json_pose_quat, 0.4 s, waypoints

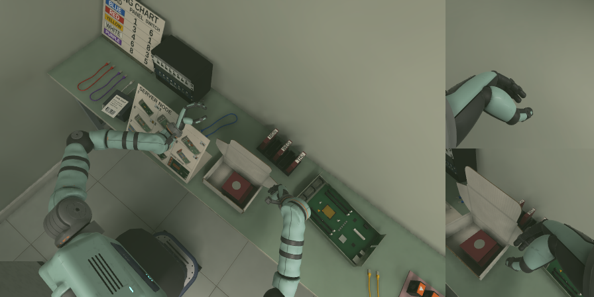R 566 -163 1140, -25 30 -92, 96 22 -19, 24, tips 13 21 105, 18 58 105, 3 58 105. L 590 219 1273, 70 -69 19, -59 -71 -38, 21, tips 13 -23 104, 18 -56 105, 4 -57 106. Base. Camera 197 -113 2149, 35 19 -92, 67 -73 10
{"right": {"position": [0.566, -0.163, 1.140], "rotation": [0.196, -0.623, -0.757, -0.036], "gripper": 0.024, "thumb": [0.013, 0.021, 0.105], "index": [0.018, 0.058, 0.105], "middle": [0.003, 0.058, 0.105]}, "left": {"position": [0.590, 0.219, 1.273], "rotation": [0.143, 0.530, -0.353, 0.758], "gripper": 0.021, "thumb": [0.013, -0.023, 0.104], "index": [0.018, -0.056, 0.105], "middle": [0.004, -0.057, 0.106]}, "base": [0.000, 0.000, 0.000]}

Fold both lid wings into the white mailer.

{"right": {"position": [0.610, -0.190, 1.127], "rotation": [0.214, -0.684, -0.680, -0.155], "index": [0.018, 0.057, 0.106]}, "left": {"position": [0.622, 0.230, 1.239], "rotation": [-0.094, 0.611, -0.324, 0.716], "gripper": 0.024, "thumb": [0.013, -0.021, 0.104], "index": [0.018, -0.058, 0.105], "middle": [0.004, -0.058, 0.106]}}
